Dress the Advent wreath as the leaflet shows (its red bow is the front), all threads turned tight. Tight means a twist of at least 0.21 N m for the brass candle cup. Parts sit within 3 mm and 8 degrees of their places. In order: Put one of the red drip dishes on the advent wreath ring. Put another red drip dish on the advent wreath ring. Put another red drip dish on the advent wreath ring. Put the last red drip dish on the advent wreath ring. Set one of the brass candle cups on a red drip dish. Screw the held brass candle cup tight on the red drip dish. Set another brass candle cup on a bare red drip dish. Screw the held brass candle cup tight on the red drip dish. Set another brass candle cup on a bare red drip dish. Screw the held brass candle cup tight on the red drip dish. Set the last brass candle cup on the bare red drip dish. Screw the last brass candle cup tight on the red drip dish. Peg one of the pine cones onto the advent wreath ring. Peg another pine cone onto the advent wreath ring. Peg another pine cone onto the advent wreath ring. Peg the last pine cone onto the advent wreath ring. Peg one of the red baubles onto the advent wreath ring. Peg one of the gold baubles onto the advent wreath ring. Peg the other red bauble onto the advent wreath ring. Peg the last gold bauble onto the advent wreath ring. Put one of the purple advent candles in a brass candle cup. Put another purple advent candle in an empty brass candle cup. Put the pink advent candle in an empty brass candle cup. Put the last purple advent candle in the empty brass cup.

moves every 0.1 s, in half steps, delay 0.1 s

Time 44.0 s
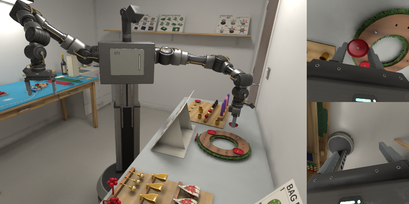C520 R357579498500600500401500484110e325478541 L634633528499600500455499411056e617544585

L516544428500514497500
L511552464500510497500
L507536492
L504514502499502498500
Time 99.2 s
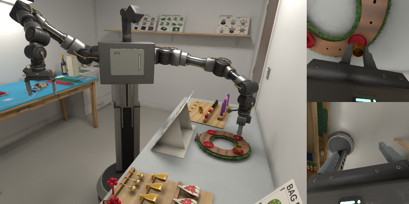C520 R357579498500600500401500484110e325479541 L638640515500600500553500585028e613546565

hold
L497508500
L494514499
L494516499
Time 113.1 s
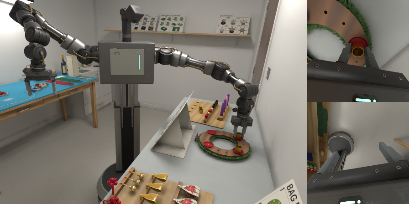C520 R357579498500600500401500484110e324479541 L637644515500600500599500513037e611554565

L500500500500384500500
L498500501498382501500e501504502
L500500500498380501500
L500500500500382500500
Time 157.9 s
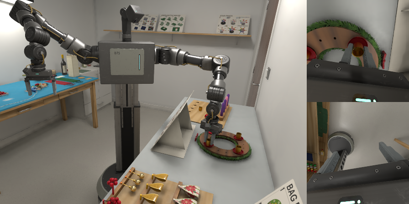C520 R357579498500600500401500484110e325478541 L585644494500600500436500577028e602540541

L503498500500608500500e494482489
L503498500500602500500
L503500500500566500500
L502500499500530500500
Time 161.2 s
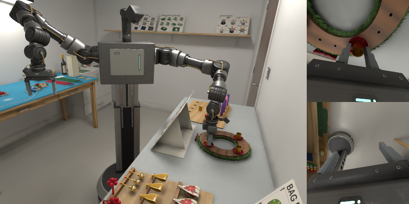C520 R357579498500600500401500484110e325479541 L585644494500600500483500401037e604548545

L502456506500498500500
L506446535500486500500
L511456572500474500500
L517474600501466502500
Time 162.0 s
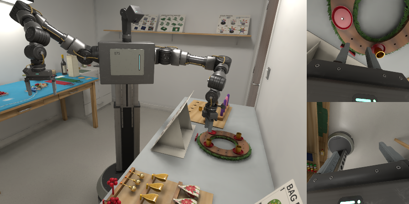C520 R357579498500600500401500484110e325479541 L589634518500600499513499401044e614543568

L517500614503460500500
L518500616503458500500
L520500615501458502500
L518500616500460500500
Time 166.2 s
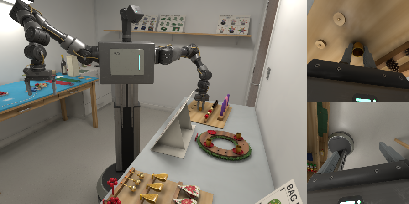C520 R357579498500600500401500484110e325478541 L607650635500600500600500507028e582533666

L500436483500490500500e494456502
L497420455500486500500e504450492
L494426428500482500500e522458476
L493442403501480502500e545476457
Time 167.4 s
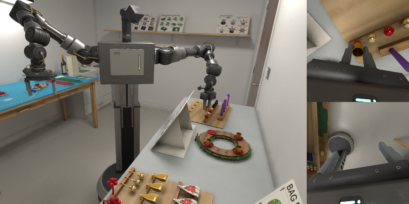C520 R357580498500600500401500484110e325479541 L604630584500600500591500542028e606528638

L494500385500480500500
L492500384500480500500
L492500384500480500500
L493502386499480498500
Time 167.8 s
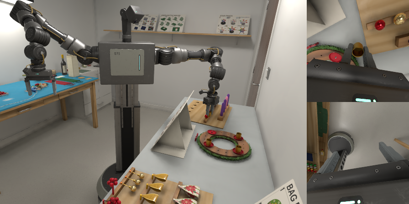C520 R357579498500600500401500484110e325479541 L603630560500600500584500555028e615534616

L493506386499478498500
L494514388500478500500e505524389
L494526395500480500500e499518391
L496542428499484498500
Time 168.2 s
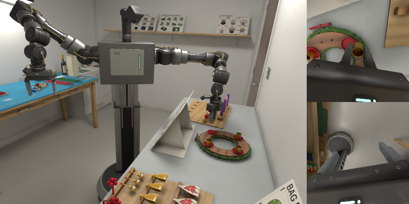C520 R357579498500600500401500484110e325478541 L602633535500600501573500568028e617540587

L498550464499488498500
L500534493
hold
L501500504
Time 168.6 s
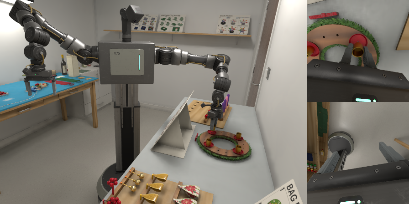C520 R357580497500600500401500484110e325478541 L601640530500600500570499572028e617543581

hold
hold
L497508500500498500500
L496514501
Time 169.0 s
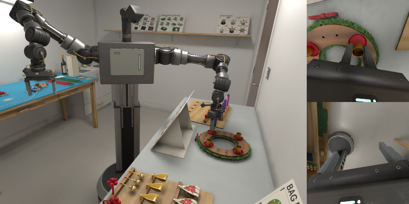C520 R357580497500600500401500484110e325478541 L601640530500600500570500572028e617543581

L497516502
L498514501
L500512500
L500510500
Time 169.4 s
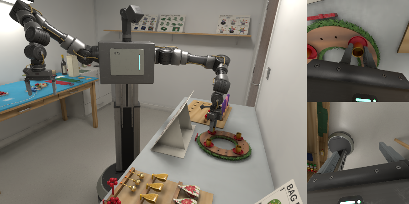C520 R357579498500600500401500484110e325478541 L601643530500600500569500572028e616544581

hold
hold
hold
L500504500500544500500
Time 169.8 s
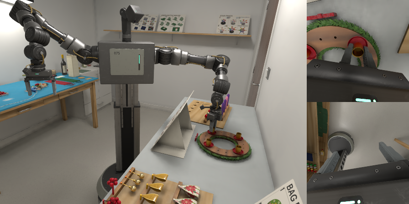C520 R357579498500600500401500484110e325478541 L601644530500600500569500572028e616544580

L500504500500590500500
L500504500500614500500
L500504500500616500500
L500504500500614500500
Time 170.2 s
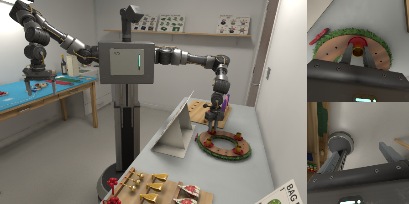C520 R357580498500600500401500484110e325478541 L601644530500600500597500522028e616544581

L500504500500616500500
L500504500500616500500e500494493
L500504500500614500500
L500504500500614500500
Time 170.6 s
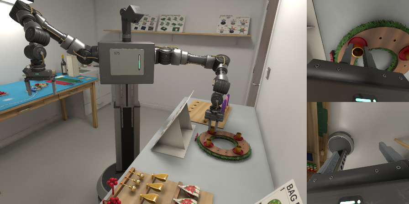C520 R357579498500600500401500484110e325478541 L601644530500600500584500446028e616544580

L500504500500616500500
L500504500500614500500
L500504500500614500500
L500504500500614500500
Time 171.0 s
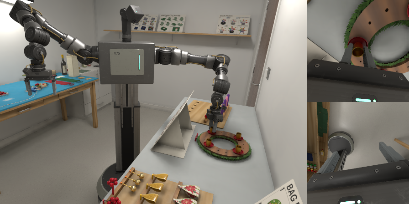C520 R357579498500600500401500484110e325478541 L601644530500600500520500402028e616543580

L500504500500616500500e500494493
L500504500500614500500
L500504500500616500500
L500504500500616500500
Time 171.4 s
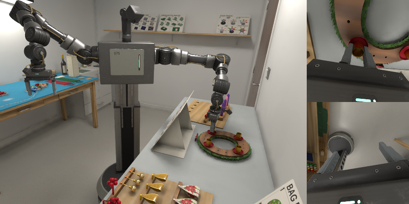C520 R357579498500600500401500484110e325479541 L601644530500600500444500417028e616542580

L500504500500614500500
L500504500500614500500
L499504498500614500500
L499504498500616500500
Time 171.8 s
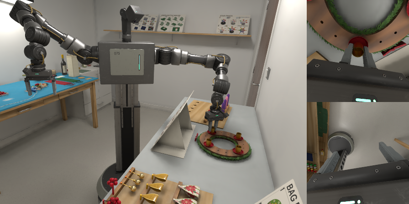C520 R357579498500600500401500484110e325478541 L601644530500600500402500482028e616542580

L499504498500616500500e500494497
L499504498500616500500
L499502498500614500500
L499502498500614500500
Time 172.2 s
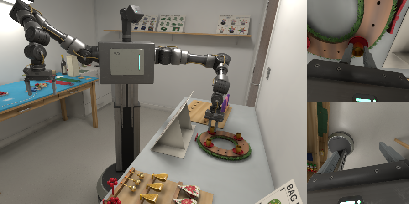C520 R357579498500600500401500484110e325478541 L601644530500600500419500558028e616542579

L499502498500614500500
L499502498500616500500e500494497
L499504498500608500510
L499502498500572500500
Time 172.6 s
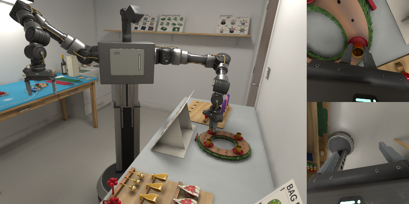C520 R357579498500600500401500484110e325478541 L601644530500600500484500599028e616541579

hold
L500502500500506500500
hold
hold
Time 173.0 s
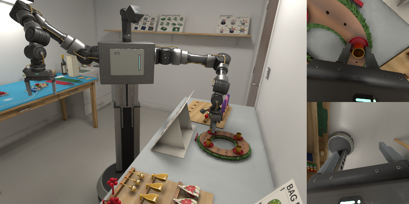C520 R357579497500600500401500484110e325478541 L601644530500600500506500600038e616541578

hold
hold
hold
L500500500500454500500
L500500500500408500500
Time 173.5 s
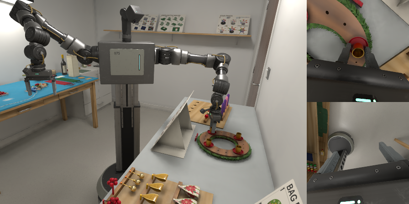C520 R357579498500600500401500484110e325478541 L601644530500600500506500600038e616541578

L501500502500384500500
L500500500500382500500e500500500
L500500500500382500500
L499500498500382500500
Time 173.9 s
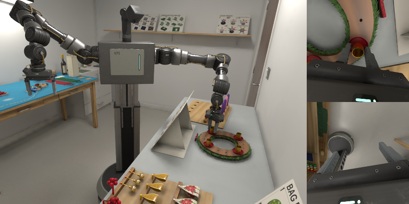C520 R357579498500600500401500484110e325478541 L601644530500600500439500579038e616542579

L501500502500382500500
L501500502500384500500
L500500500500382500500
L499500498500380500500e500496497
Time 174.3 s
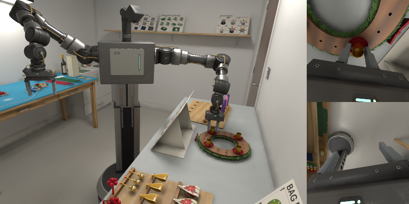C520 R357580498500600500401500484110e325478541 L601644530500600500400500509038e616542579

L500500500500382500500
L499498498500384500500
L500500503500382500500
L500500500500382500500
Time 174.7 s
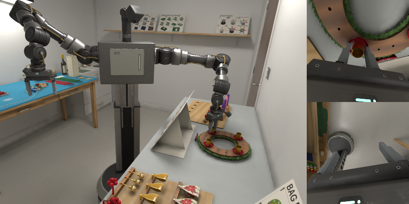C520 R357579497500600500401500484110e325478541 L601644530500600500433500425038e616543580

L500500500500382500500
L500500500500382500500
L500500500502382499500
L500500500500382500500e499500496
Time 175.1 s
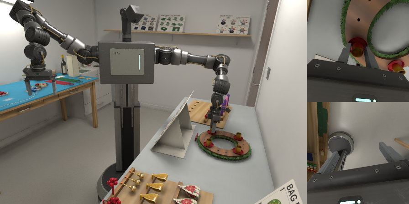C520 R357579498500600500401500484110e325478541 L601644530500600500500500400038e616543580

L500500500500384500500
L500500500500382500500
L500500500500382500500
L498500501500384500500
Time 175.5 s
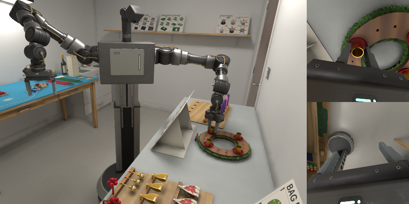C520 R357579498500600500401500484110e325478541 L601644530500600500574500433038e616544580

L498500501500382500500
L500500500500382500500e501496502
L500500500500382500500
L499498498498384501500
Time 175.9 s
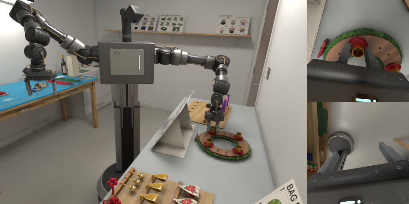C520 R357579498500600500401500484110e325478541 L601644530501600500600499509038e616544580

L500500500498384501500
L501500502500388500500
L501500502501428502500
L500500500500472500500
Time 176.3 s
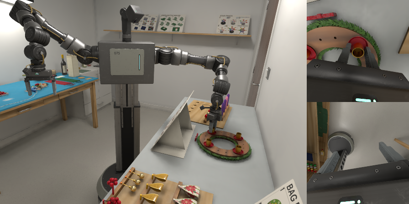C520 R357579498500600500401500484110e325478541 L601644530500600500556500583038e616545581

hold
L497500500500500500482
hold
L500500500
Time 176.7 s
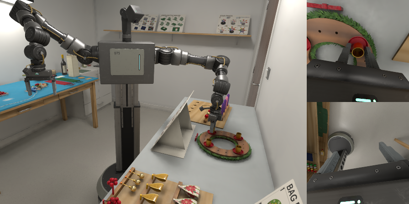C520 R357579498500600500401500484110e325478541 L601644530500600500552500586029e616545581

hold
hold
hold
L500500500500546500500
L500500500500592500500
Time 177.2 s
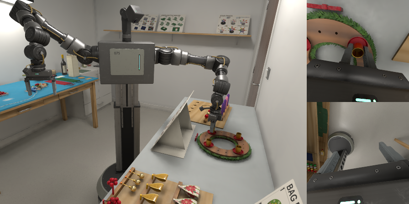C520 R357579498500600500401500484110e325478541 L601644530500600500554500584028e616545581

L500500500500616500500e500494497
L500500500500618500500
L499498498500618500500
L499498498500618500500
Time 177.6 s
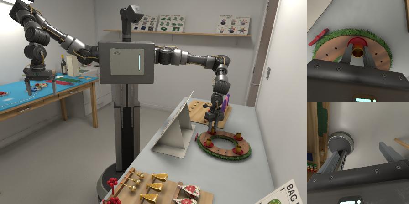C520 R357579498500600500401500484110e325478541 L601644530500600500598500521028e616544580

L499498498500620500500
L499498498500620500500e500494497
L499498498500618500500
L499498498500618500500
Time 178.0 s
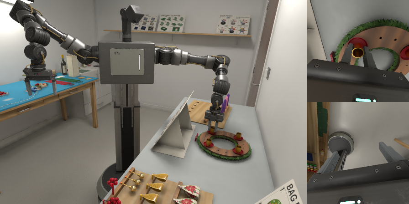C520 R357579498500600500401500484110e325478541 L601644530500600500581500442028e616544580

L499498498500618500500
L499498498500618500500
L500498500500618500500e500492497
L500498500500616500500
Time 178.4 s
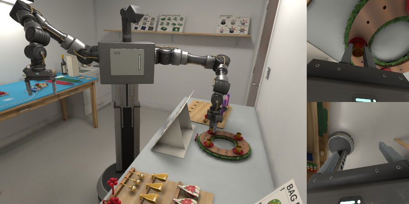C520 R357579498500600500401500484110e325478541 L601644530500600500502500400028e616543580

L500498500500618500500
L499498498500618500500
L499498498500618500500
L500498500500618500500
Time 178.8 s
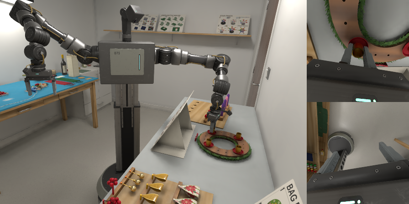C520 R357579498500600500401500484110e325478541 L601644530500600500436500424028e616543580

L500498500500620500500
L500498500500616500500e500492493
L500498500500618500500
L500498500500620500500
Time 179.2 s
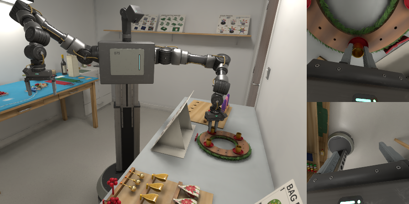C520 R357579498500600500401500484110e325478541 L601644530500600500400500495028e616542579

L500498500500620500500
L500498500500616500500
L500498500500618500500
L500498500500618500500
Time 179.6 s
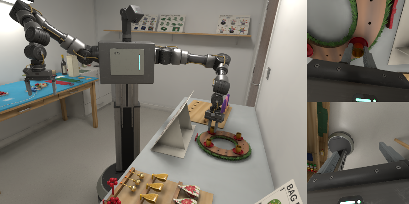C520 R357579498500600500401500484110e325478541 L601645530500600500429500571028e616542579

L500498500500620500500
L500498500500612500510e500492497
L500498500500572500509
L500498500500528500500
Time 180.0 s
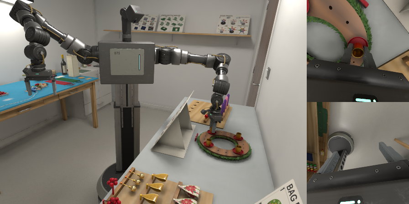C520 R357579498500600500401500484110e325478541 L601644530500600500500500600032e616541579

hold
L500500500500500500500
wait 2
L500500500500454500500
L500500500500408500500
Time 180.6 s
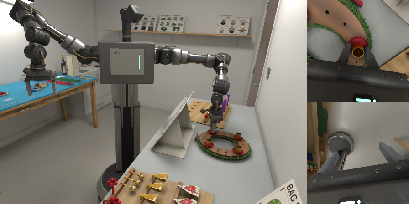C520 R357579498500600500401500484110e325478541 L601644530500600500504500600037e616541578

L501500502500384500500
L500498500500382500500
L498500501500380500500
L500500500500380500500e501496502
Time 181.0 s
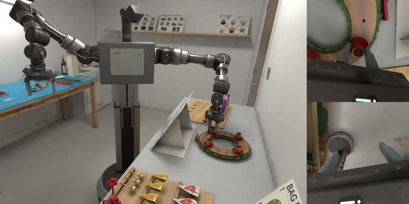C520 R357579498500600500401500484110e325478541 L601644530500600500432500573037e616542579

L500500500500382500500
L500498500500384500500
L498500501500382500500
L500500500500382500500
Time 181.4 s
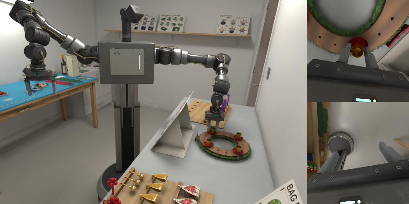C520 R357579498500600500401500484110e325478541 L601644530500600500400500498037e616542579

L500500500500382500500
L500500500500382500500
L500500500500382500500e499500496
L500500500500382500500
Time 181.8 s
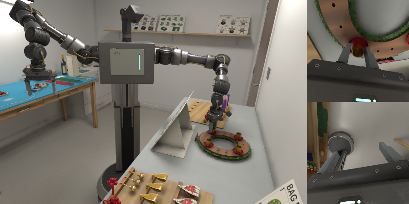C520 R357579498500600500401500484110e325478541 L601644530500600500434500425037e616543580

L499498498500384500500
L500500500500382500500
L500500500500382500500
L501500502500380500500
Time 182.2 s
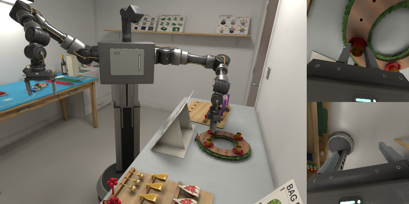C520 R357579498500600500401500484110e325478541 L601644530500600499509499400037e616543580

L500500500500380500500
L500500500501384502500e499500496
L500500500501382502500
L500498500500382500500
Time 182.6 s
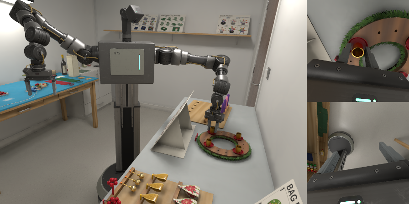C520 R357579498500600500401500484110e325478541 L601644530500600500580500440037e616544580

L498500501500384500500
L500500500500384500500
L500500500500382500500e500496497
L500500500500382500500
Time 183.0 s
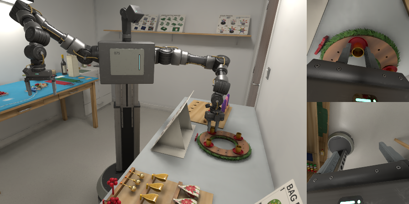C520 R357579498500600500401500484110e325478541 L601644530500600500596500529037e616544580

L499500498500382500500
L498500501501390502500
L500500500500430500500
L501500502500470500500
